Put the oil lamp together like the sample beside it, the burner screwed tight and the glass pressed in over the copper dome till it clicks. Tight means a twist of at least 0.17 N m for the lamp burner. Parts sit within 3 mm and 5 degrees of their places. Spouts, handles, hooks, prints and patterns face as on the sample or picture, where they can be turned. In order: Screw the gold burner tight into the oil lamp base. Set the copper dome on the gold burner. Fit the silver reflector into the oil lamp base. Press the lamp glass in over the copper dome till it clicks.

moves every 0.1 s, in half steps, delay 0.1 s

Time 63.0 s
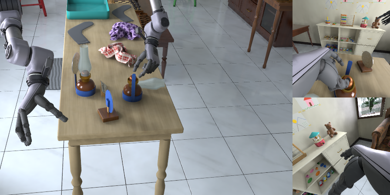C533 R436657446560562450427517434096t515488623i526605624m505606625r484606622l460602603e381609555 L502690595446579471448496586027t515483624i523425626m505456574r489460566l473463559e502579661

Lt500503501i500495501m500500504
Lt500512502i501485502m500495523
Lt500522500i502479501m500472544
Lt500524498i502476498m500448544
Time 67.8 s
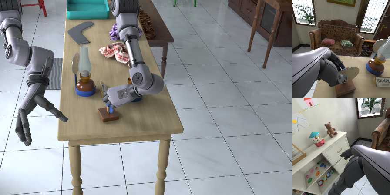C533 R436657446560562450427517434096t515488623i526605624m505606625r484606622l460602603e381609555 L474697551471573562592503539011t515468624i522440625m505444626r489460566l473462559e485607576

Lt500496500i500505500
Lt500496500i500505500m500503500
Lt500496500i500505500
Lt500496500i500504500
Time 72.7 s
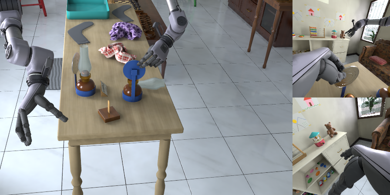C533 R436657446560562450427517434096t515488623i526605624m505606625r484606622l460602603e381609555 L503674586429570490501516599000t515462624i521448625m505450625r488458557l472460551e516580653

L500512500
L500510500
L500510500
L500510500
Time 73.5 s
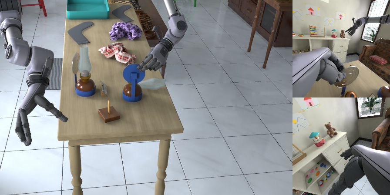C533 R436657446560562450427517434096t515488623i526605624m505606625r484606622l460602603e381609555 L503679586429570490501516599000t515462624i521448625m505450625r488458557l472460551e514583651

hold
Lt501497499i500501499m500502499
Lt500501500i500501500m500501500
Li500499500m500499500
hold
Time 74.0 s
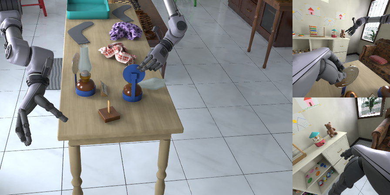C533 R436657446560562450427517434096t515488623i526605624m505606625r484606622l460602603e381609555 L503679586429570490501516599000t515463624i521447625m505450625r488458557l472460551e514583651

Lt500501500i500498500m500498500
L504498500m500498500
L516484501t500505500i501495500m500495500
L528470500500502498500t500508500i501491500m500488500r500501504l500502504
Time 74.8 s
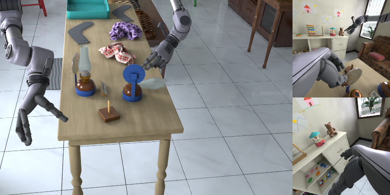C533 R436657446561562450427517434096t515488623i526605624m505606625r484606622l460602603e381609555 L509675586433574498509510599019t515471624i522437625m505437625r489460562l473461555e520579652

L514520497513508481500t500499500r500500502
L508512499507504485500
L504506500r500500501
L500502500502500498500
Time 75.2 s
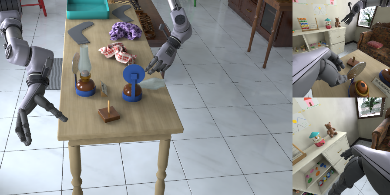C533 R436657446560562450427517434096t515488623i526605624m505606625r484606622l460602603e381609555 L512679585444582510517499599019t515470624i522436625m505436625r489460565l473462559e518581651

L500502500
hold
hold
hold
L504506504509502487500t500504500i500496500m500496500
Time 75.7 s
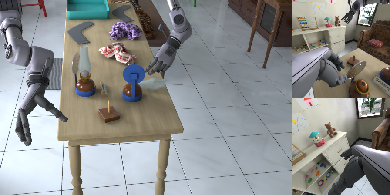C533 R436657446560562450427517434096t515488623i526605624m505606625r484606622l460602603e381609555 L513679585445583511517498599019t515470624i522436625m505436625r489460566l473462559e517581651

L511514507516502475500t500508500i501492500m500492500
L517524513519498462500t500511500i501489500m500489500
L522534522519492453500t500512500i501489500m500489500
L521538535512484447500t500512500i501489500m500489500
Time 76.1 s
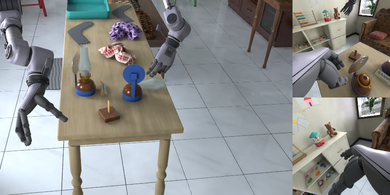C533 R436657446560562450427517434096t515488623i526605624m505606625r484606622l460602603e381609555 L515682587458589519516486598033t515477624i523429625m505429625r489460566l473462559e513582653

L515540545506480445500t500512500i501489500m500489500
L507542564498480444500m500492500
L492544577490484445500
L475544590482494445500
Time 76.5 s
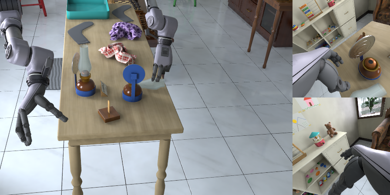C533 R436657446561562450427517434096t515488623i526605624m505606625r484606622l460602603e381609555 L520691596490597521496479598060t515491624i524415625m505415625r489460566l473462559e494583659

L462540587476502448500
L456532577472510450500
L457526563470514452500
L469520542473514458500
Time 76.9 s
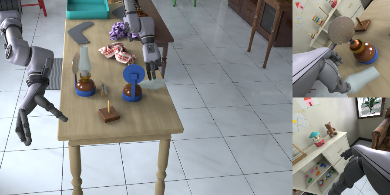C533 R436657446560562450427517434096t515488623i526605624m505606625r484606622l460602603e381609555 L515698612525597505491497600063t515493624i524414625m505414625r489460566l473462559e473581661

L486514521477510466500
L496510506484506479500
L500512500491504489500
L502510500498502494500
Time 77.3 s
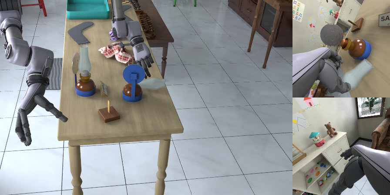C533 R436657446560562450427517434096t515488623i526605624m505606625r484606622l460602603e381609555 L511701617547587488499514599063t515493624i524414625m505414625r489460566l473462559e468585655

L500506500
hold
L500502500500500500500
hold
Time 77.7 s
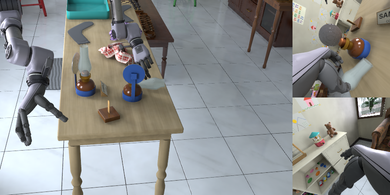C533 R436657446560562450427517434096t515488623i526605624m505606625r484606622l460602603e381609555 L512702617549586486501515599063t515493624i524414625m505414625r489460566l473462559e468587653

hold
hold
L498518498
L496540498
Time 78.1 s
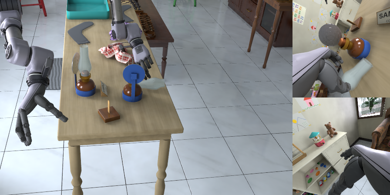C533 R436657446560562450427517434096t515488623i526605624m505606625r484606622l460602603e381609555 L512703617549586486501515599063t515493624i524414625m505414625r489460566l473462559e468587653

L496552494
L498552496
L500540498
L500526500
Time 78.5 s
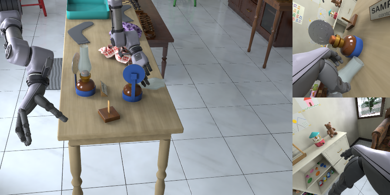C533 R436657446560562450427517434096t515488623i526605624m505606625r484606622l460602603e381609555 L511713616549586486501516599063t515493624i524414625m505414625r489460566l473462559e471596642

L498514502
hold
hold
hold
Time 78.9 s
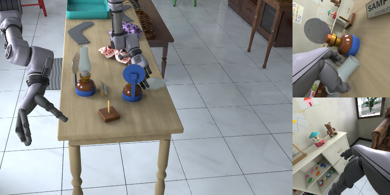C533 R436657446560562450427517434096t515488623i526605624m505606625r484606622l460602603e381609555 L511715616549586486501516599063t515493624i524414625m505414625r489460566l473462559e473599636

Lt500495500i500504500m500503500
Lt500491500i499508500m500507500
Lt500489500i499511500m500510500
Lt500488500i499511500m500511500
Lt500490500i499511500m500511500
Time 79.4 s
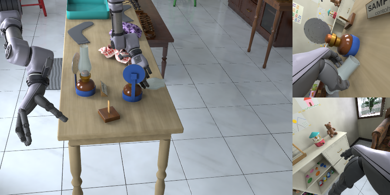C533 R436657446560562450427517434096t515488623i526605624m505606625r484606622l460602603e381609555 L511715616549586486501515599046t515484624i523423625m505422625r489460566l473462559e473599636

Lt500503500i499511500
Lt500495499i500501500m500503499
Lt502477495i500506498m500508497r500499498l500500498
Lt504461488i499511496m500513495r500500497
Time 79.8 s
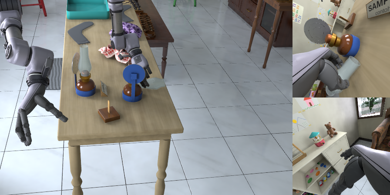C533 R436657446560562450427517434096t515488623i526605624m505606625r484606622l460602603e381609555 L511715616549586486501515599040t515483624i523430625m505427625r489460566l473462559e473599637

Lt504461486i499516495m500517493l500500497
Lt504461485i498520494m500521492r500500497
Lt504462486r500500497l500500498
Ll500500498
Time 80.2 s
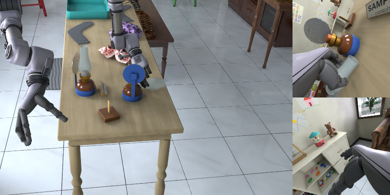C533 R436657446560562450427517434096t515488623i526605624m505606625r484606622l460602603e381609555 L511715616549586486501515599036t515478624i523429625m505426625r489460562l473462556e473599637

Lr500500497l500500498
L500498500
L500482502496500504500r500499497l500499498
L500460504493496509500
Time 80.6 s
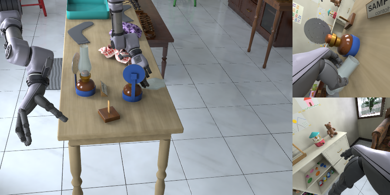C533 R436657446560562450427517434096t515488623i526605624m505606625r484606622l460602603e381609555 L511715616549586486501516599036t515479624i523429625m505426625r489460559l473462554e473599637

L497442508482488521500
L490432507470482534500r500499498l500499498
L486432503465478541500
L484438497465476543500
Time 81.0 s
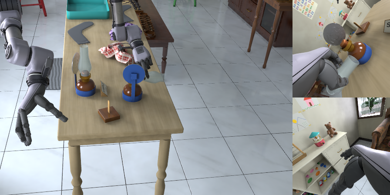C533 R436657446561562450427517434096t515488623i526605624m505606625r484606622l460602603e381609555 L509703617535591477488529595036t515479624i523429625m505426625r488458556l472461552e470591650

L483442489465476545500
L483446485467476543500
L483446483465474545500
L483448483465474545500
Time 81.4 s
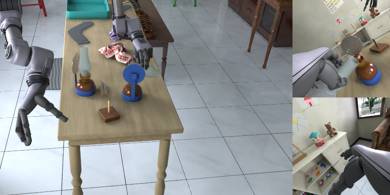C533 R436657446561562450427517434096t515488623i526605624m505606625r484606622l460602603e381609555 L505691614512590459460542581036t515479624i523429625m505426625r488458556l472460551e469584657

L485450481467476543500
L484450479467474545500
L486454479467474545500
L488456479467474545500
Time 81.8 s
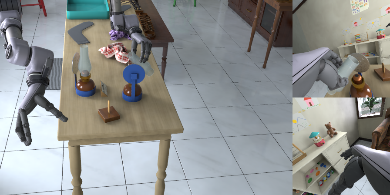C533 R436657446561562450427517434096t515488623i526605624m505606625r484606622l460602603e381609555 L501680609494579439433542561036t515479624i523429625m505426625r488458556l472460551e466579661

L490460479469476544500
L488464477469474546500
L490472479469474546500
L492478478471476544500
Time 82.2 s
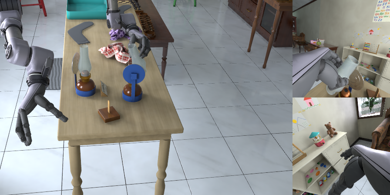C533 R436657446560562450427517434096t515488623i526605624m505606625r484606622l460602603e381609555 L498672604484559421412528539036t515479624i523429625m505426625r488458556l472460551e463577661

L495488480475478538500
L493496482480480532500
L495506488486486523500
L496510494493494515500
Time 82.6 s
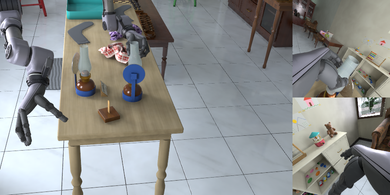C533 R436657446560562450427517434096t515488623i526605624m505606625r484606622l460602603e381609555 L496669600484540410403509521036t515479624i523429625m505426625r488458556l472460551e459578659

L500508496496498506500
L500506498
hold
hold
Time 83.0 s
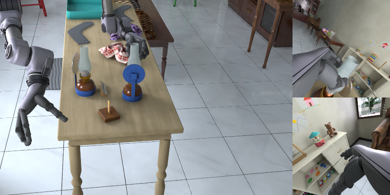C533 R436657446560562450427517434096t515488623i526605624m505606625r484606622l460602603e381609555 L496670599484537409402505519036t515479624i523429625m505426625r488458556l472460551e459581657

L500500500
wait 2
L500502500
L500504500502500502500
L500506498504500502500
L500506498504500502500
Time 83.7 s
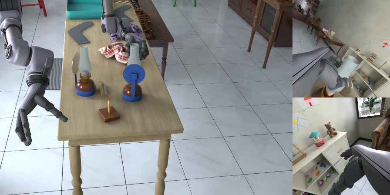C533 R436657446560562450427517434096t515488623i526605624m505606625r484606622l460602603e381609555 L496671599484538409402504519036t515479624i523429625m505426625r488458556l472460551e459581657

L498508498504500502500
L500508500
L500508500
L500508500
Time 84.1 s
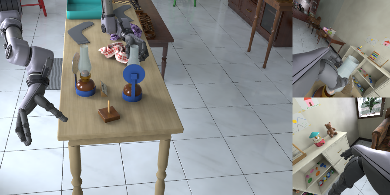C533 R436657446560562450427517434096t515488623i526605624m505606625r484606622l460602603e381609555 L496673599483540410402503520036t515479624i523429625m505426625r488458556l472460551e459581657

L500510500
L500510500
L500506500
L500504500
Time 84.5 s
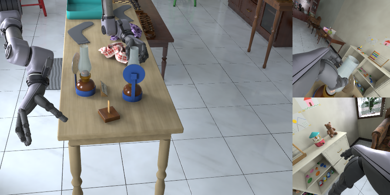C533 R436657446560562450427517434096t515488623i526605624m505606625r484606622l460602603e381609555 L496675599483540410402503520036t515479624i523429625m505426625r488458556l472460551e459583655

hold
hold
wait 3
L500502502
L500506502
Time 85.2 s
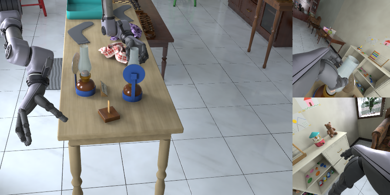C533 R436657446560562450427517434096t515488623i526605624m505606625r484606622l460602603e381609555 L496675599483540410402503520036t515479624i523429625m505426625r488458556l472460551e459583655

L500508500
L500510498
L500510500
L500510500
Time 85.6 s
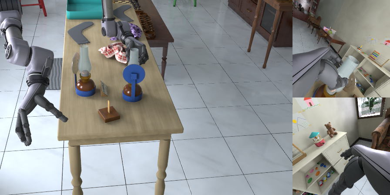C533 R436657446560562450427517434096t515488623i526605624m505606625r484606622l460602603e381609555 L496677599483540410402503520036t515479624i523429625m505426625r488458556l472460551e460584653

L500508500
L500508500
L500508502
L500500500
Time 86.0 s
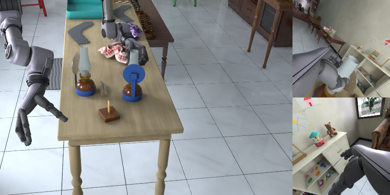C533 R436657446560562450427517434096t515488623i526605624m505606625r484606622l460602603e381609555 L496678599483540410402503520036t515479624i523429625m505426625r488458556l472460551e460586652

hold
hold
L500500500
hold
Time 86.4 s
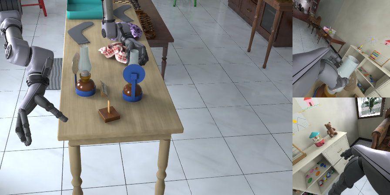C533 R436657446560562450427517434096t515488623i526605624m505606625r484606622l460602603e381609555 L496678599483540410402503520036t515479624i523429625m505426625r488458556l472460551e460586652

hold
L500506500
L500512500
L500516500
L498518500
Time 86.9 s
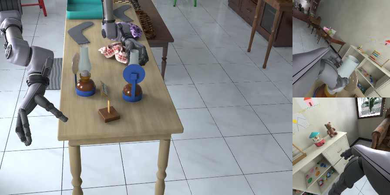C533 R436657446561562450427517434096t515488623i526605624m505606625r484606622l460602603e381609555 L496678599483540410402503520036t516479624i523429625m505426625r488458556l472460551e461586652

L496520500
L496522500
hold
hold
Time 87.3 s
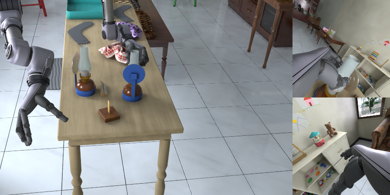C533 R436657446561562450427517434096t515488623i526605624m505606625r484606622l460602603e381609555 L497679599483539409402505520036t519479624i523429625m505427625r488458556l472460551e462588650

L496518498504498504500
hold
L496516498t500470490i499515496m500515495r500499500
L496510498t500489498i500505499m500505499
L496502498t500501500i500499500m500499500r500501500
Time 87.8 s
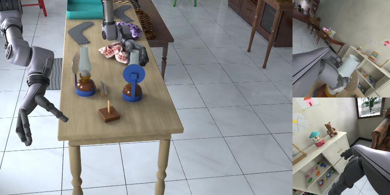C533 R436657446561562450427517434096t515488623i526605624m505606625r484606622l460602603e381609555 L497679599484539409402505520037t520479624i523428625m505426625r488458556l472460551e462588650

L496496498r500501500
L498492498t500501500
L500492498i500499500m500499500
Lt500502500i500497500m500497500
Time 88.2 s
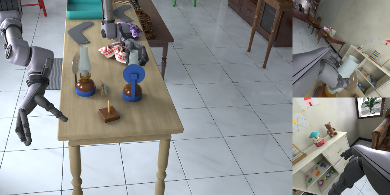C533 R436657446560562450427517434096t515488623i526605624m505606625r484606622l460602603e381609555 L496678599484540410402503519040t519482624i523427625m505425625r488458556l472460551e460586652

L500500500t499507500i501494500m500493500r500501503l500501502
L500498504t497509500i501491500m500491500r500501505l500501504
L504488526t497510500i501489500m500489500r500500507l501502505
L510476549t497506500i501493500m500493500r500501506l500501505
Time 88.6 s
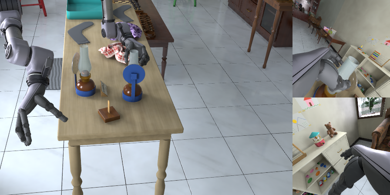C533 R436657446560562450427517434096t515488623i526605624m505606625r484606622l460602603e381609555 L496678599484540410402503519055t518488625i524419625m505417625r489459559l473461554e460586652

L515470563504502498500m500498500r500501505l500501504
L515470561508504495500i500499500l500500503
L512470559510504495500m500502500r500500502
L512472553510504495500
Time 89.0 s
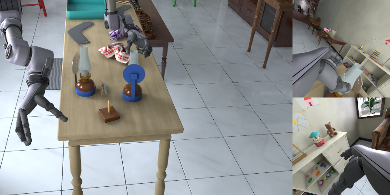C533 R436657446561562450427517434096t515488623i526605624m505606625r484606622l460602603e381609555 L499672612483544412402504521064t516493625i524414625m505413625r489460565l473462559e462579660

L509478541506504496500
L506488524504502498500
L503496510
hold
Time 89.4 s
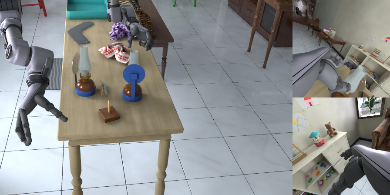C533 R436657446561562450427517434096t515488623i526605624m505606625r484606622l460602603e381609555 L500668619482548414403505523064t516493625i524414625m505414625r489460566l473462559e464573665

L500500502
hold
hold
hold
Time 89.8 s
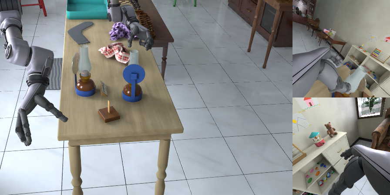C533 R436657446560562450427517434096t515488623i526605624m505606625r484606622l460602603e381609555 L500668620482548414403505523064t516493625i524414625m505414625r489460566l473462559e465572666

hold
hold
hold
hold
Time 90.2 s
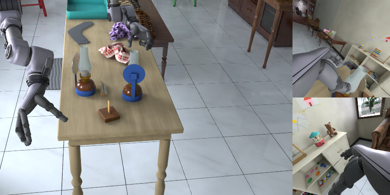C533 R436657446560562450427517434096t515488623i526605624m505606625r484606622l460602603e381609555 L500668620482548414403505523064t516493625i524414625m505414625r489460566l473462559e465572666

done
